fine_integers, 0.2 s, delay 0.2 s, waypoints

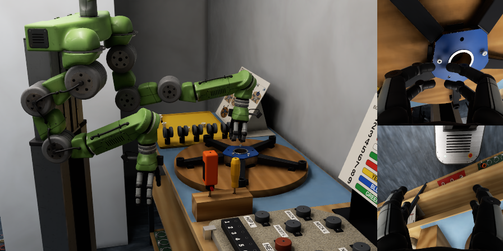R 266 -181 58, 0 0 -100, 0 100 0, 126, tips 18 -74 147, 18 74 147, -18 74 147, -18 -74 147. L 539 247 97, -11 -16 -98, 23 -97 13, 18, tips 19 17 131, 18 -16 131, -18 -16 130, -18 16 130. Base. Camera 629 -1594 782, -15 94 -32, 99 15 -1
26640,-18093,5846,1,-31396,8,12610,1842,-7384,14667,1842,7366,14673,-1842,7366,14673,-1842,-7366,14673,53870,24677,9665,29694,3273,-1910,1794,1886,1748,13071,1842,-1646,13074,-1842,-1615,13039,-1842,1593,13004,0,0,0

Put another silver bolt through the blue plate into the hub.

26675,-18103,5868,0,-31406,5,12610,1842,-7381,14669,1842,7362,14674,-1842,7362,14674,-1842,-7362,14675,50981,30303,10665,29687,3276,-1906,1801,1886,1669,13068,1842,-1682,13111,-1842,-1658,12980,-1842,1663,13002,-20,45,6
